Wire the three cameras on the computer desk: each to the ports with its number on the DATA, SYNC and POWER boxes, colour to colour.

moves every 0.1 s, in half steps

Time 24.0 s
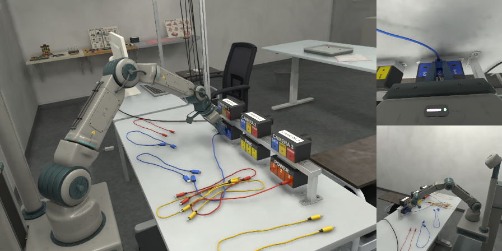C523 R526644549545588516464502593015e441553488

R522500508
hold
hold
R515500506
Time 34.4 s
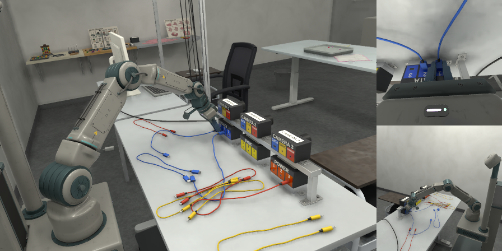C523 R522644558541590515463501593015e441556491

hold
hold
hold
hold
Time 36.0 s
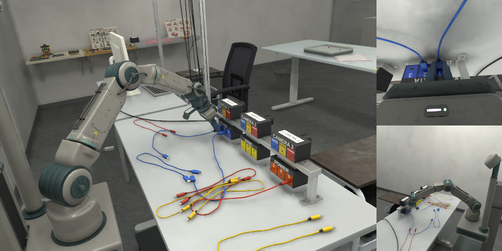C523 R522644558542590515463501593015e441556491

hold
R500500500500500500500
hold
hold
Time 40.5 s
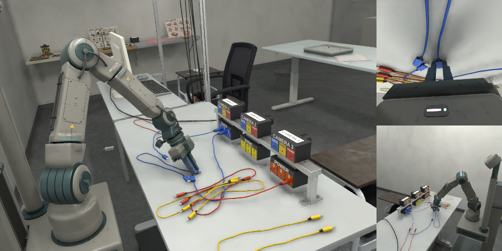C523 R494652485542589482539501592015e414534476

hold
R501476502
R504448507
R515422530499492496500
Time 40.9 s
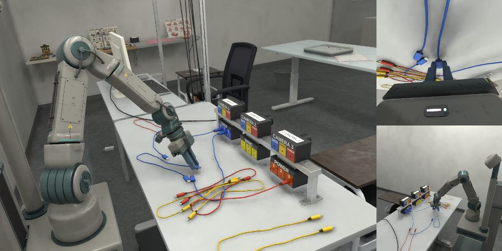C523 R494645487542589482538501592015e413532473

R528412555498480491500
R545416585496460483500
R557428604494446474500
R562446620497436469500
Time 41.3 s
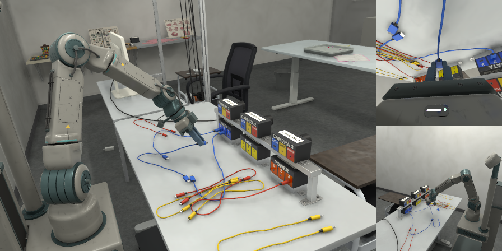C523 R504629505557582494509501600015e410529469

R563462627501436467500
R566490625505438469500
R564522622506442474500
R557548598506460482500
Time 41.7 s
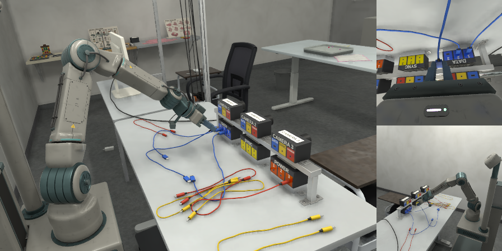C523 R515628527568571520472500596015e414535479

R549562574504480492500
R533570543
R521568519
R510548502502500499500
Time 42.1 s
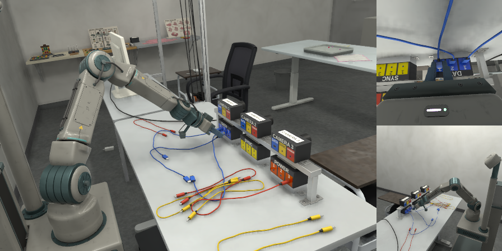C523 R523642538568568527463500593015e420547492

R506528500
R503512500
R504506499
hold
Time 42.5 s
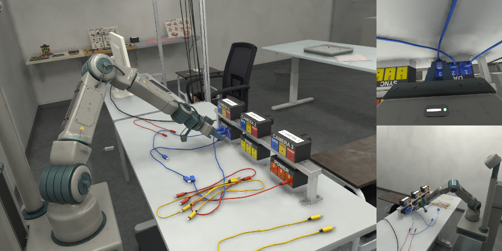C523 R524645538569567527463500593015e420550495

R502500499
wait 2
R508498504
R516498507
R516500507
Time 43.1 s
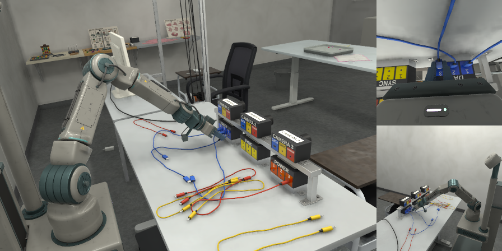C523 R526645538569568527463500593015e422550494

R512500505
R510500505
R510500505
R511498504
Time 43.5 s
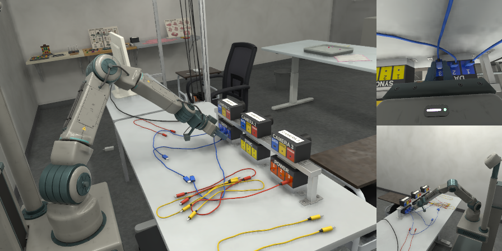C523 R527645539568568527463500593015e425551494

R515498506
R519498507
R523498509
R529498512
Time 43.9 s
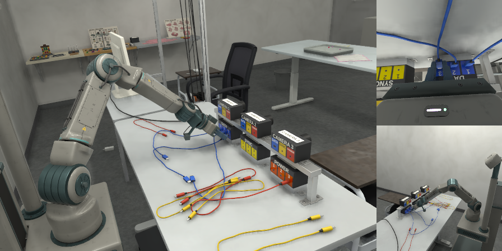C523 R527645539568569526463501593015e426550493

R533498511
R534498513
R534498513503500495500
hold
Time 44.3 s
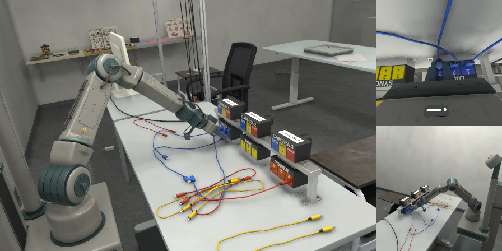C523 R527645539567570526463501593015e427550492

hold
R526498509
R518498506
R507498502
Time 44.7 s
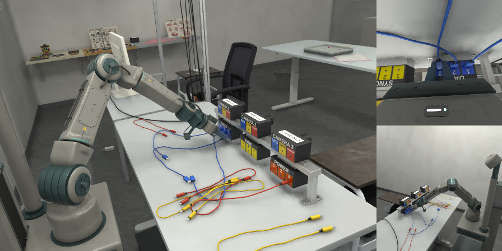C523 R527645539567569526463501593015e426550492

R499498498
R490498495
R482500494
R480500498
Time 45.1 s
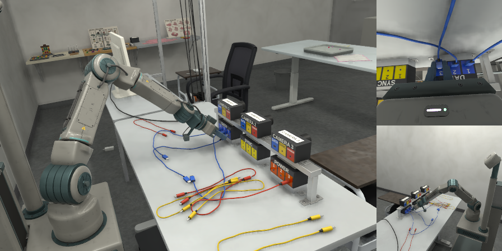C523 R527644538569567527464500593015e422550494

R489500499
R494502500
hold
R499500498
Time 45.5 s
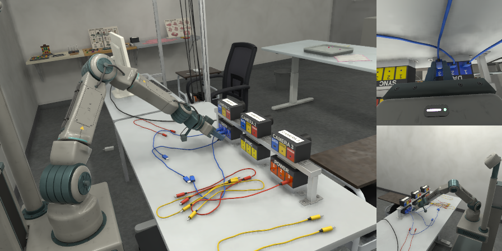C523 R524645538569567527463500593015e420550495

hold
R500498497
R503498497
R503500497
